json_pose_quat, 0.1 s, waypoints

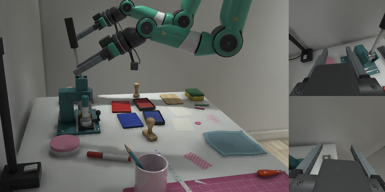R 535 -200 282, 84 0 -54, 0 -100 0, 80. L 469 172 246, 84 1 -55, 1 -100 0, 51. Base. Camera 318 1036 491, -6 -93 -35, -100 4 5
{"right": {"position": [0.535, -0.200, 0.282], "rotation": [0.000, 0.878, 0.000, 0.479], "gripper": 0.080}, "left": {"position": [0.469, 0.172, 0.246], "rotation": [0.003, -0.880, -0.006, -0.475], "gripper": 0.051}, "base": [0.000, 0.000, 0.000]}

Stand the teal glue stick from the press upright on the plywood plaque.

{"left": {"position": [0.406, 0.142, 0.200], "rotation": [0.000, -0.878, 0.000, -0.479], "gripper": 0.041}}
